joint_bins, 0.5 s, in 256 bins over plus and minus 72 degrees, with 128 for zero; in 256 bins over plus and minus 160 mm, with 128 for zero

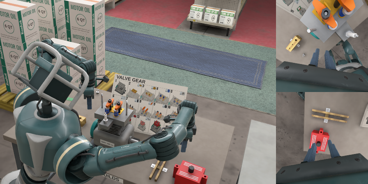R joints 122 40 -124 82 -65 82 69, 527 -273 197, 0 0 -100, 60 80 0, 38. L joints 128 47 -96 130 123 -91 53, 292 148 262, 0 0 -100, -48 -88 0, 19. Torso joints 283. Base. Camera -318 -990 1165, 52 66 -54, 80 -60 5

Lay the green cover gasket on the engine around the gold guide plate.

112 134 132 118 119 122 109 89 119 150 131 123 118 114 69 45 128 128 128 128
